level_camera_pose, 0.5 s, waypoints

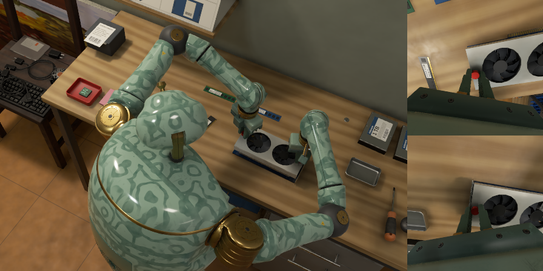R 361 1346 807, 0 100 1, -99 0 12, 16. L 172 1347 913, -1 100 -1, 59 0 -80, 16. Base. Camera 1419, 2 83 56, 100 -2 0
R590837452500600501401500512016 L543837478499600499559500420016 B500500500

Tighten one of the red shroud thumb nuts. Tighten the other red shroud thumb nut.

R590837452500600501475499597008 L543837478499600499448499415008
